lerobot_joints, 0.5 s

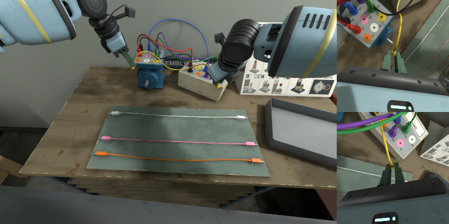R joints 126 28 -107 91 77 -70 33, 619 -140 1001, 43 -4 -90, 50 -82 27, 11. L joints 124 34 -97 72 106 -71 -28, 646 188 1049, 21 -31 -93, -90 -44 -6, 11. Torso joints 441. Base. Camera 170 7 1348, 63 6 -77, 9 -100 0
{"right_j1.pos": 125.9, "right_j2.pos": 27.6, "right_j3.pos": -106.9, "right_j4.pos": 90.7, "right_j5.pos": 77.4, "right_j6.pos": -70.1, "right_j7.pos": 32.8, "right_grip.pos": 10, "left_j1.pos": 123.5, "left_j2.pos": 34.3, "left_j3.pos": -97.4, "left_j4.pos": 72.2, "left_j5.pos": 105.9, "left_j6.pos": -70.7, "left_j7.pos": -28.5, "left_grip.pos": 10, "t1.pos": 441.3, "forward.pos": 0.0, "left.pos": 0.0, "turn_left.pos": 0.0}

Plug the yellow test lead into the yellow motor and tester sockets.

{"right_j1.pos": 123.1, "right_j2.pos": 24.6, "right_j3.pos": -105.6, "right_j4.pos": 87.1, "right_j5.pos": 66.3, "right_j6.pos": -60.7, "right_j7.pos": 54.1, "right_grip.pos": 0, "left_j1.pos": 118.5, "left_j2.pos": 31.1, "left_j3.pos": -91.1, "left_j4.pos": 60.1, "left_j5.pos": 113.6, "left_j6.pos": -60.9, "left_j7.pos": -35.1, "left_grip.pos": 0, "t1.pos": 442.8, "forward.pos": -0.1, "left.pos": -0.2, "turn_left.pos": 0.0}
